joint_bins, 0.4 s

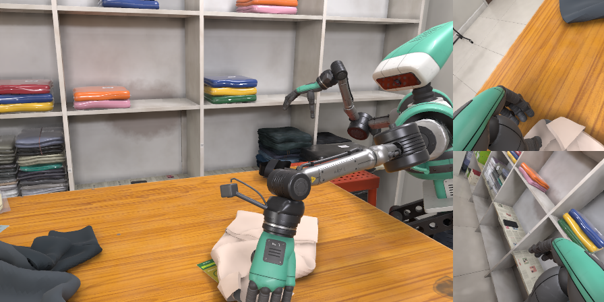R joints 80 33 -29 122 37 -112 42, 561 -152 204, 21 -1 -98, 98 1 21, 96, tips 15 -12 123, 21 106 124, 4 106 125, -13 107 122, -28 104 102. L joints -21 103 12 32 109 -65 57, 378 837 27, 23 -25 -94, 22 -93 30, 32, tips 15 -23 124, 21 -71 126, 4 -71 125, -13 -71 122, -28 -72 109. Torso joints 108. Camera 172 1434 484, 39 -88 -27, -91 -41 1

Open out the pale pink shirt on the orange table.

128 128 128 128 128 128 128 255 128 128 128 128 128 128 128 128 128 128 128 128 128 128 128 132 128 127 129 126 127 128 96 128 127 128 128 130 128 128 129 128 128 128 128 128 127 128 128
